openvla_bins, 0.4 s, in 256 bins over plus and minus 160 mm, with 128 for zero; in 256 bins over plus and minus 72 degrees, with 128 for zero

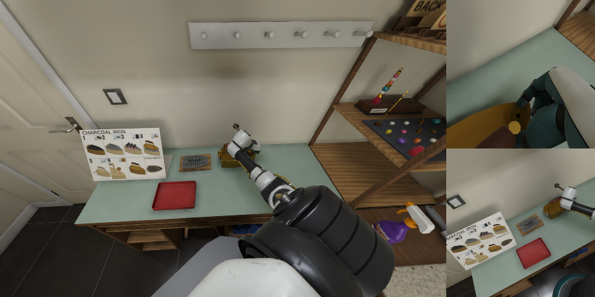R 164 14 920, -10 53 84, 91 -29 29, 18, tips 15 23 124, 16 70 125, 6 43 74, -10 40 66, -21 39 60. Base. Camera 761, 0 -70 -72

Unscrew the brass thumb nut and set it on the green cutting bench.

129 128 128 128 128 128 48 128 128 128 128 128 128 128 128 128 128 128 128 128 128 128 128 128 128
